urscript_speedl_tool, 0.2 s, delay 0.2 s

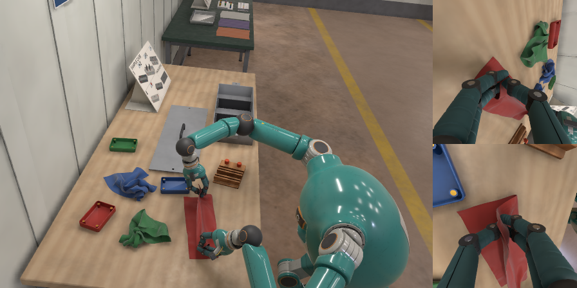R 23 1026 1081, 31 95 -2, 95 -31 -6, 0, tips 0 -6 145, 12 -1 145, -12 1 147. L 35 1020 807, -60 70 38, -55 -71 44, 0, tips 0 1 145, 12 -2 146, -12 -5 147. Base. Camera 1087, 5 58 81, 100 -8 0

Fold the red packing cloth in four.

speedl(in_tool([0.004, -0.042, 0.015, -0.01, 0.03, -0.13]), a=5) # right
rq_move(255) # right
set_thumb([0.000, 0.000, 0.000]) # right
set_index([0.000, 0.000, 0.000]) # right
set_middle([0.000, 0.000, 0.000]) # right
speedl(in_tool([0.014, -0.004, 0.047, 0.05, -0.01, 0.02]), a=5) # left
rq_move(255) # left
set_thumb([0.000, 0.000, 0.000]) # left
set_index([0.000, 0.000, 0.000]) # left
set_middle([0.000, 0.000, 0.000]) # left
set_base([0.000, 0.000, 0.00])
